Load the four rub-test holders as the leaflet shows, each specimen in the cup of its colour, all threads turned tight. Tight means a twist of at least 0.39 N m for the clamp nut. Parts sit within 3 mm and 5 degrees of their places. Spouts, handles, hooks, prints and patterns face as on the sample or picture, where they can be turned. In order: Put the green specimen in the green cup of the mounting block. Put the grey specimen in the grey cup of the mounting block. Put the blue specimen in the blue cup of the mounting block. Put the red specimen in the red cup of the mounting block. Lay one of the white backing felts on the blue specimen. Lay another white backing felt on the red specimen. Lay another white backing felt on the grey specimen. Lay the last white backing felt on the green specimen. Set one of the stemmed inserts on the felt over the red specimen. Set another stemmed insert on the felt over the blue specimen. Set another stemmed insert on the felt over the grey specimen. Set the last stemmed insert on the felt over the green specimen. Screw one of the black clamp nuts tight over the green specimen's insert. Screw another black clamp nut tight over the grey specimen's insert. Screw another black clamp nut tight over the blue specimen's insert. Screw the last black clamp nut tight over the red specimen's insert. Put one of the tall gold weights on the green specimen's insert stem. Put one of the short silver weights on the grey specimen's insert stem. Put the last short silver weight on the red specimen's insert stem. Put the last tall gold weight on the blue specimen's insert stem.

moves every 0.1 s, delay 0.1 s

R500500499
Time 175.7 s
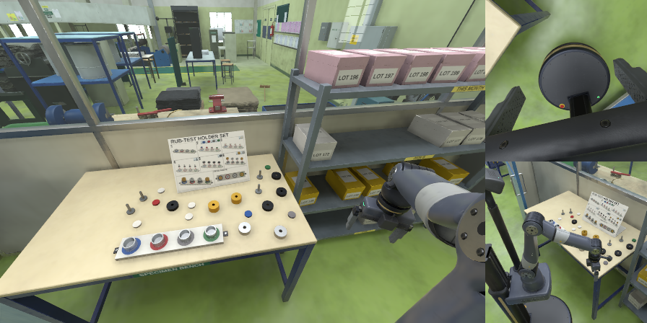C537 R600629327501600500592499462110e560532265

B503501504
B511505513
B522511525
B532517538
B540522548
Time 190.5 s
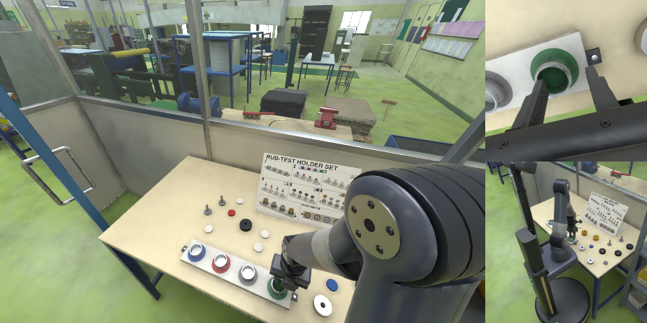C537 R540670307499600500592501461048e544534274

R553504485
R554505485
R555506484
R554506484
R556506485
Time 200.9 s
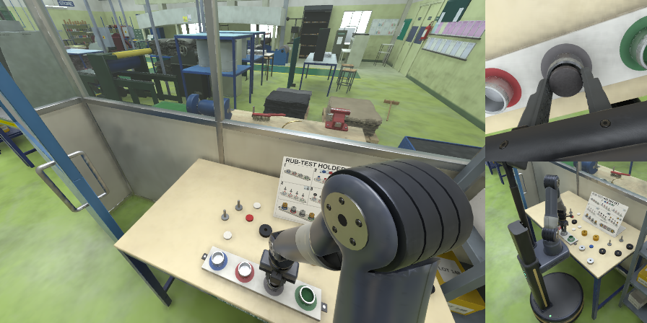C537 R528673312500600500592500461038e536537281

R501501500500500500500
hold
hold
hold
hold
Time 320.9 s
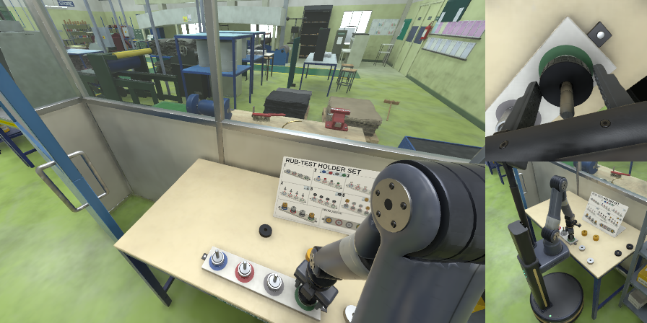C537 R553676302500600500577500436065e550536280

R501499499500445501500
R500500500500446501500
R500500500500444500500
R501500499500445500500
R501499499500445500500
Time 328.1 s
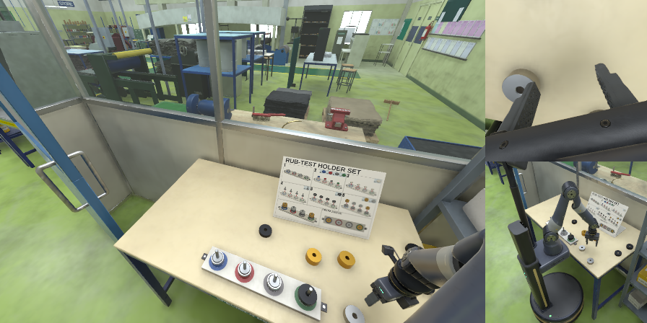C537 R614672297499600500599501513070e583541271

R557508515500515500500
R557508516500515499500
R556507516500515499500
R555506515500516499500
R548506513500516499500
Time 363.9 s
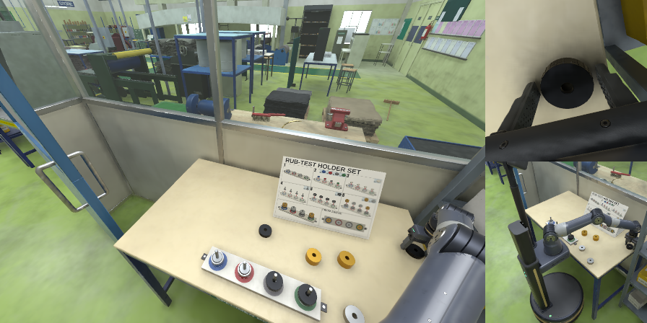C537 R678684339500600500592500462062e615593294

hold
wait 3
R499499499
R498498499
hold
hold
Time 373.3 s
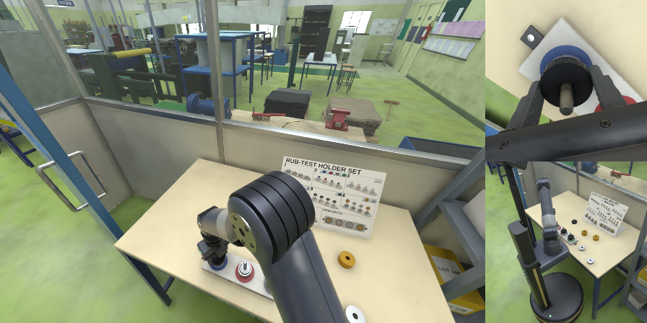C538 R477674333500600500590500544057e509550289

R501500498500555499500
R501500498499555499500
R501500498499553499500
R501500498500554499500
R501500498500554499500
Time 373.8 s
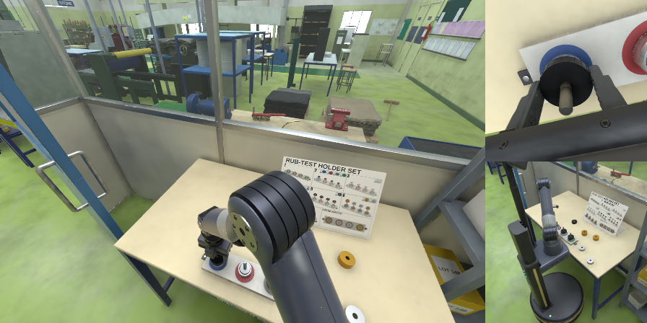C537 R477674333499600500584501446057e509550290

R501500498499554499500
R501500498499553499500
R501500498499553499500
R501500498499554499500
R501500498499553499500
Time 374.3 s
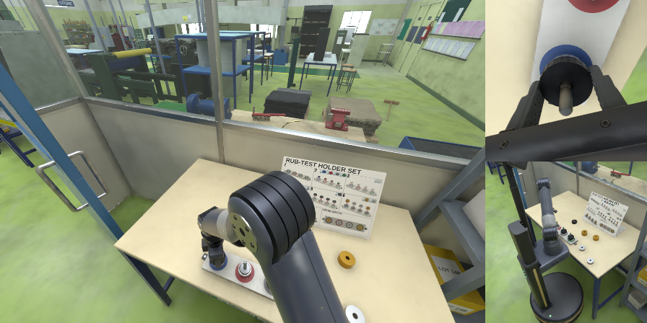C537 R477674333500600501487501401056e509550290

R500500498499551500500
R500500498499544500500
R501500498499534500510
R501500498499519500509
hold
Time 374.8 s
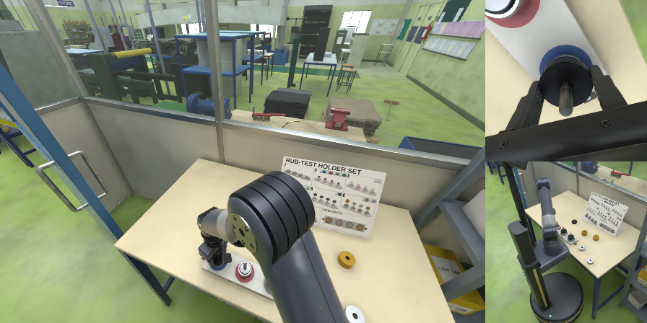C537 R477674332500600500433500426066e509550290

hold
R500499500500498500500
R500499500500484500500
R501499499500468500500
R501499499500455501500
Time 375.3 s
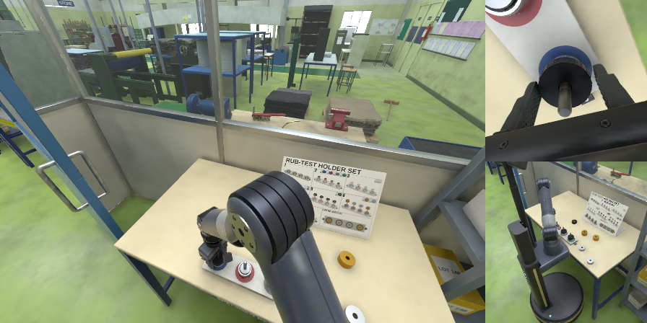C537 R477674332500600500452500412065e509550290

R500500500500448501500
R501500500500446500500
R501499499500445500500
R501499499500445501500
R501499500500445501500
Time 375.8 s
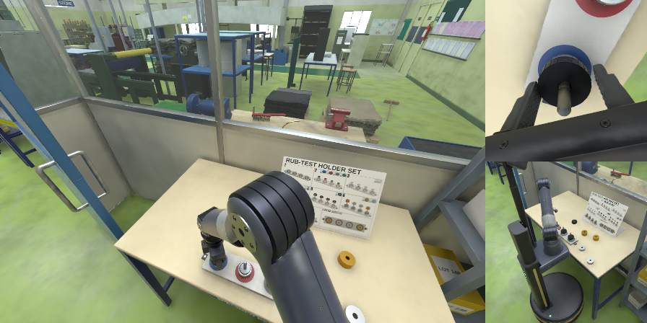C537 R477674332500600500558500418065e509550290

R501500500500444500500
R500500499500446500500
R500499499500445500500
R501499500500445500500
R501499500500446500500
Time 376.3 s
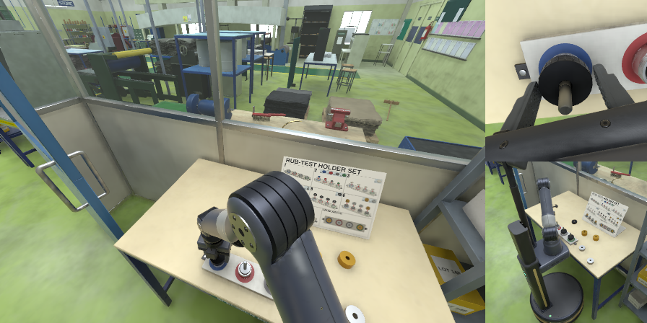C537 R477674332500600500600500498065e509550290

R501500499500446501500
R500499499500445501500
R501499499500445500500
R501499500500445500500
R501500500500445500500
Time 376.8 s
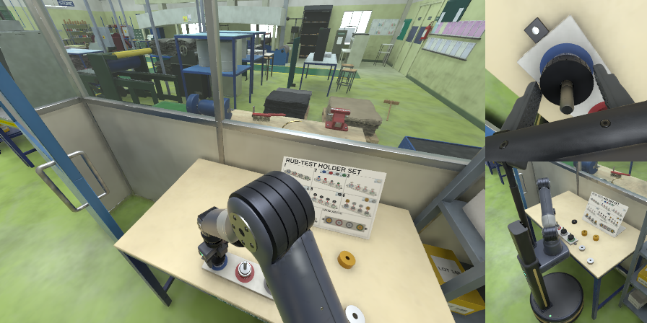C537 R477674332500600500552500585065e509550290

R501500499500446500500
R500499499500446500500
R500499499500445501500
R501499500500446501500
R501500500500445500500
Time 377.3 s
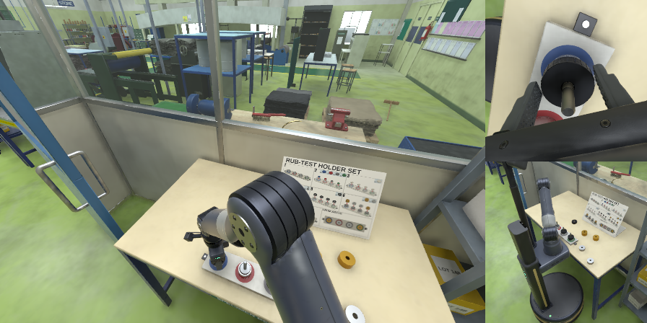C537 R477674332500600500454500589065e509550290

R501500499500444500500
R501499499500446500500
R501499500500445501500
R500499500500445501500
R501500499500448500500
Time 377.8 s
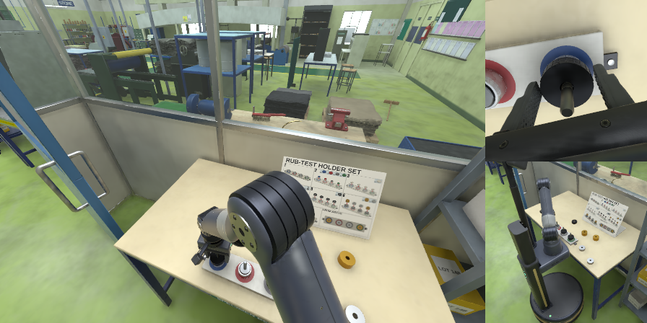C537 R477674332500600500400500504065e509551290

R501499499500456500500
R501499499500466501500
R501499500500481501500
R501500500500494500500
hold
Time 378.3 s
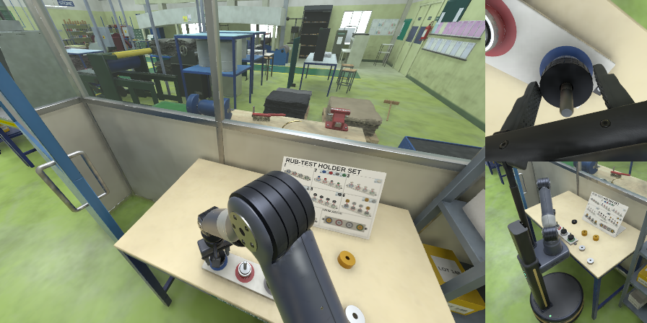C537 R477674332500600500411500454065e509551290

R500499499500500500481
hold
hold
hold
hold
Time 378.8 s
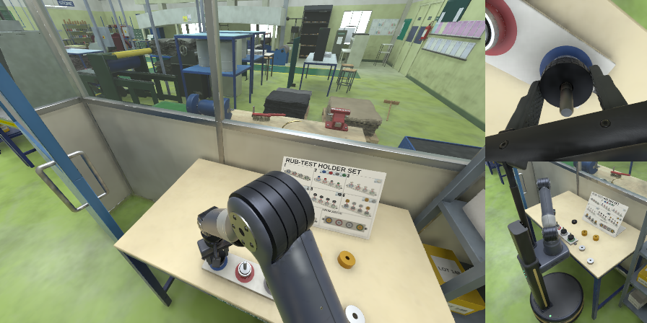C537 R477674332500600500411500454057e509551290

hold
R500500499500517500500
R500500499500534500500
R500500499500545500500
R501500499500552499500
R501500499500555499500
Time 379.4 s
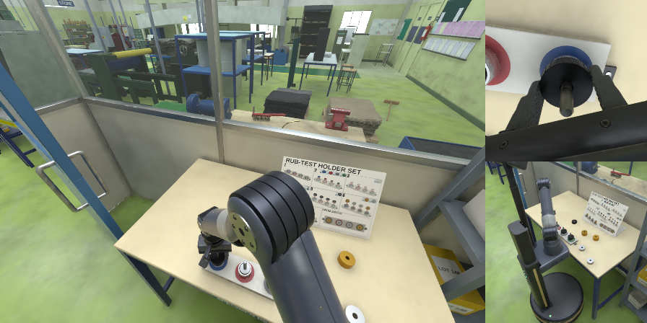C537 R477674332500600500401500516057e509551290

R501500499500555499500
R501500499500555499500
R501500499500554499500
R502500499499555499500
R502500499499555499500
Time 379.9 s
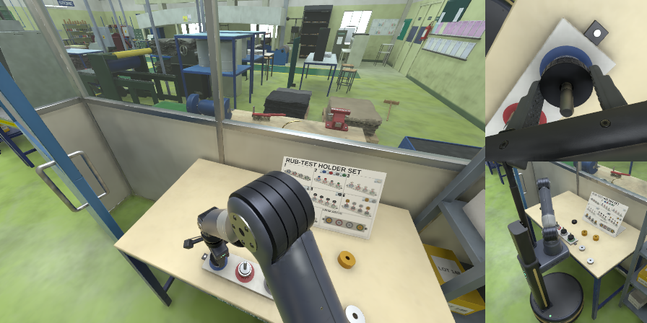C537 R477674333499600501464499593057e509550290

R502500498499554499500
R502500498499554499500
R502500498499556499500
R502500498499555499500
R502500497499554500500
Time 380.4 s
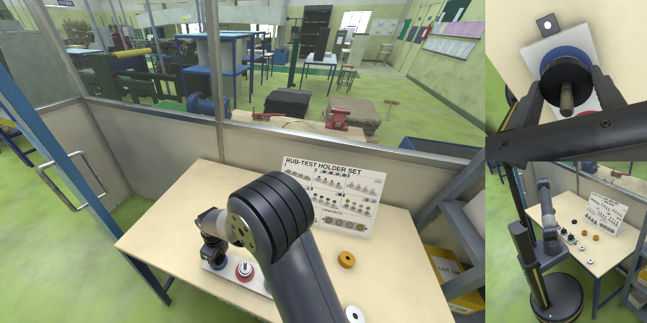C538 R477675333500600501562499579057e509551290

R502500497499554500500
R502500497499556500500
R501500497499555500500
R501500497499555500500
R501500497499554500500
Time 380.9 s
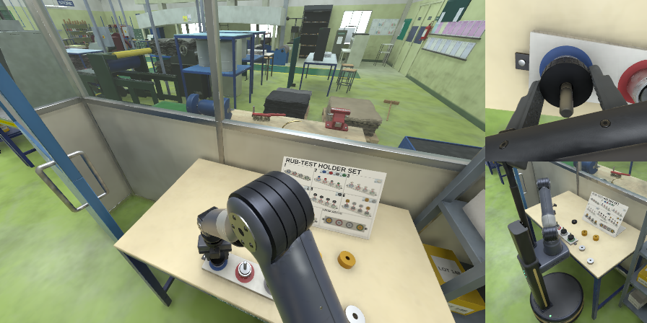C538 R477675333500600501599500487057e509551290

R501500497499556500500
R501500497499556500500
R500499497500555500500
R500499497500554500500
R500499497499555500500
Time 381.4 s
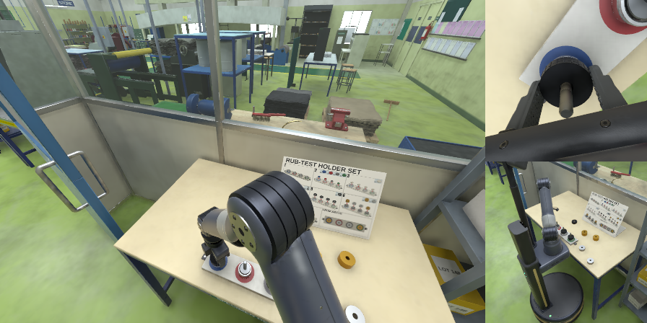C538 R477675333500600500539500408057e509551290

R500499498499556500500
R500499498500555500500
R500499498500553500500
R500499498499545500500
R500499498500534500510
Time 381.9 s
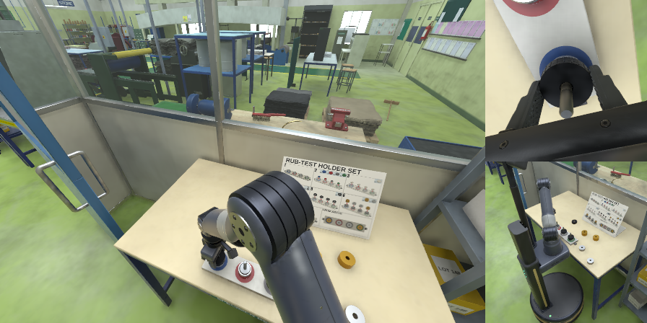C538 R477675332500600500440500420057e509551290

R500499498500520500508
R500499499
hold
R501500500500497500500
R501500499500483500500
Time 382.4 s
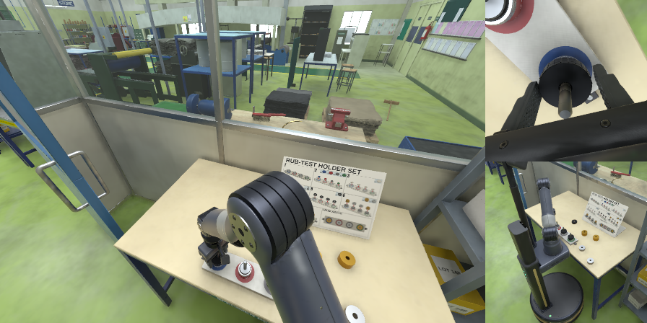C537 R477675332500600500433500426065e509551290

R500499499500468500500
R500499500500456500500
R501499500500449501500
R501500499500446501500
R501499499500445500500
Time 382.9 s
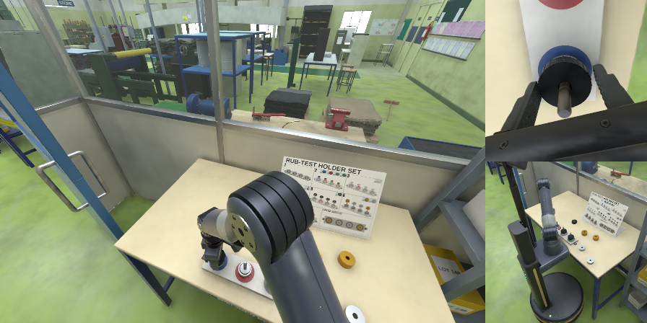C537 R477675332500600500519500402065e509551290

R501499500500445500500
R501499500500446500500
R501500499500445500500
R500500499499444501500
R500499500499445501500
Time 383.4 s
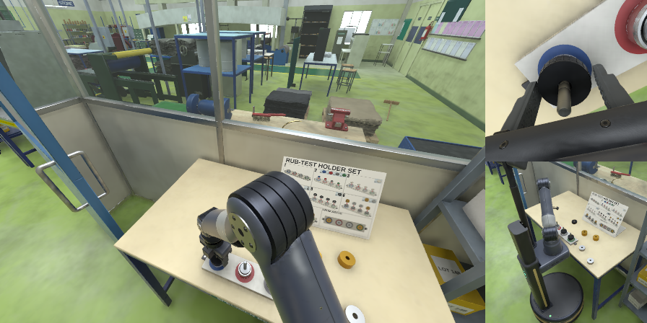C537 R477675332500600500590500457065e509551290

R501499500500446500500
R501499499500445500500
R501499499500446501500
R501500500500445501500
R501500500500445500500
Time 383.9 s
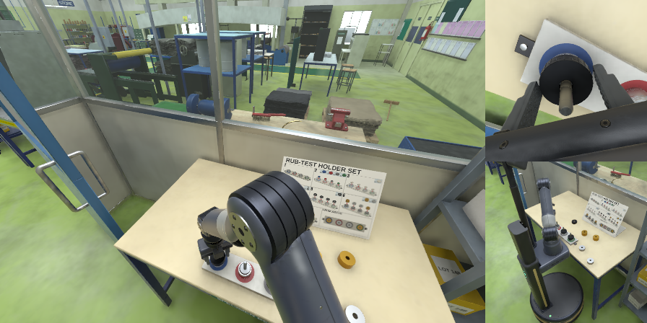C537 R477675332500600500583500556065e509551290

R500499499500445500500
R500499499500446501500
R501499499500446501500
R501500500500445500500
R501499500500445500500
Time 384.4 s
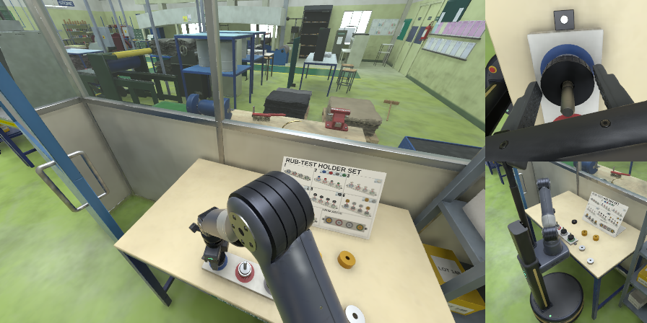C537 R477675332500600500495500600065e509551290

R501499499500445501500
R501499499500445501500
R501500499500445500500
R500500500500445500500
R500499500500445501500
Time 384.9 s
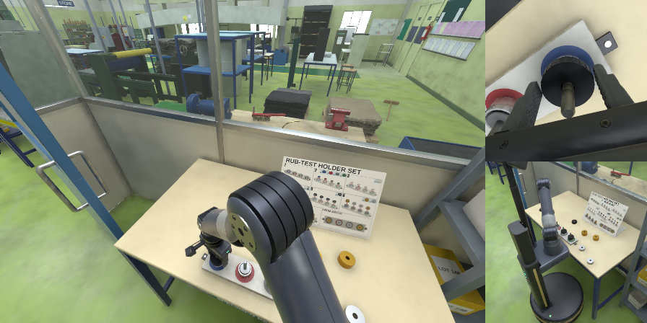C537 R477675332500600500411501545065e509551290

R501499499500446501500
R501499499500446501500
R501500500500454500500
R501500500500466500500
R500499499500481501500
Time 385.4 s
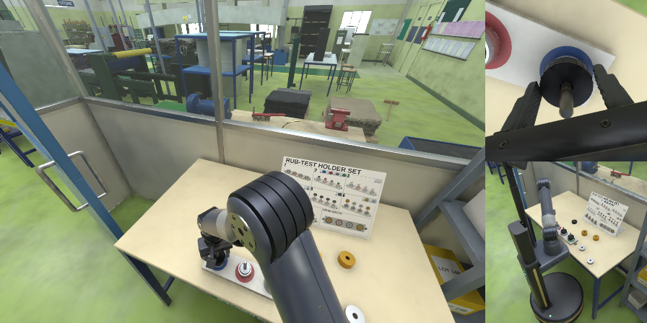C537 R477675332501600500408500460065e509551290

R500499499500494501500
hold
R501500500500500500482
hold
R501499499
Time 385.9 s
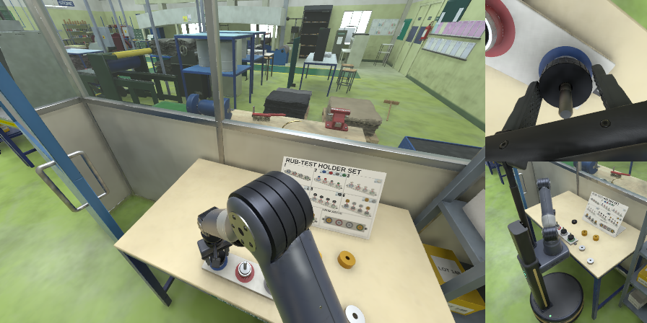C537 R477675332500600499411500454058e509551290

hold
hold
hold
R500499499500517500500
R500499499500534500500
R501499499500545499500
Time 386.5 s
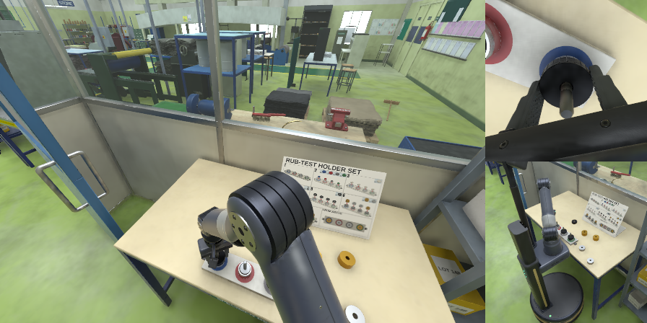C537 R477675332500600500403500478057e509551290

R501499499500552499500
R501499499500553499500
R501499499500554499500
R501499499500556499500
R501499499500555499500
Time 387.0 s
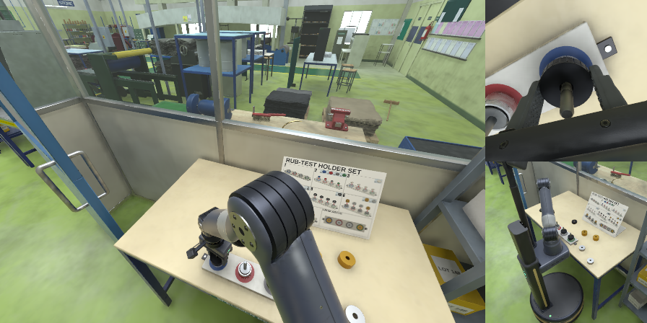C537 R477675332499600500430499571057e509551290

R502499499499555499500
R502499498499555499500
R502499498499555499500
R502499498499555499500
R502499498498555499500
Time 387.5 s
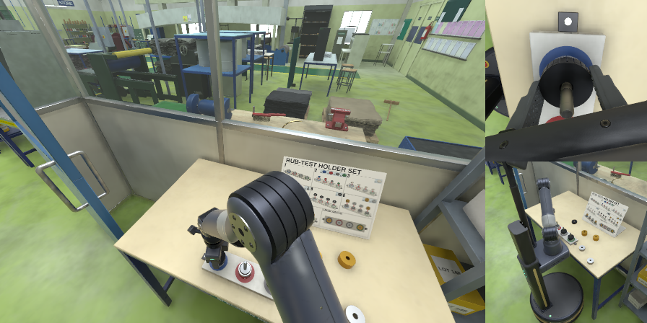C538 R477675333500600501526499597057e509551290

R502499498498554499500
R502499497499554500500
R501499497499555500500
R501499497499556500500
R501499497499555500500
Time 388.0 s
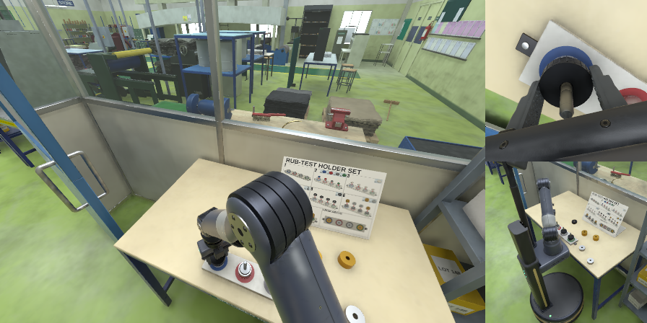C538 R477675333500600501596500527057e509551290

R501499497499555500500
R501499497499554500500
R501499497499555500500
R501499497500554500500
R500499497500554500500
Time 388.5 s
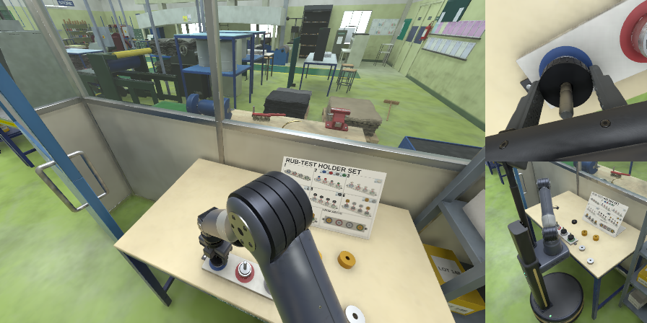C538 R477675333500600500572500431057e509551290

R500499497500555500500
R500499497500555500500
R500499498500555500500
R500499498500555500500
R500499498500553500500
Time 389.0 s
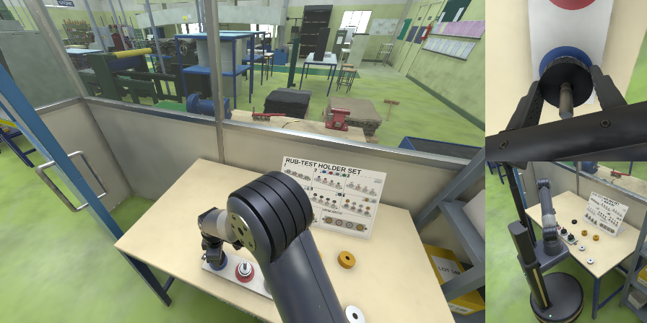C538 R477675333500600500477500403057e509551290

R500499498500545500500
R500499498500535500510
R500499498500519500508
hold
R501499500
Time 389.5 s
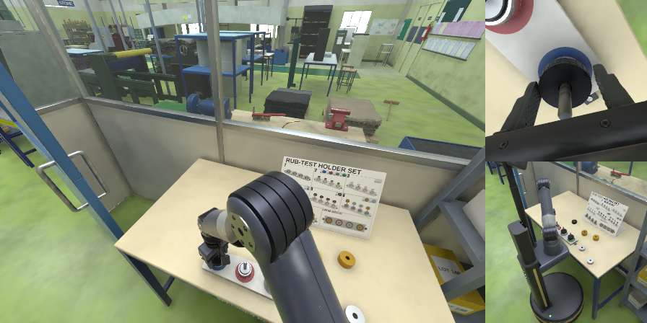C537 R477675332500600500431500427065e509551290

R501499500500498500500
R501499500500485500500
R500499500500470500500
R500499499500458500500
R501500499500451500500
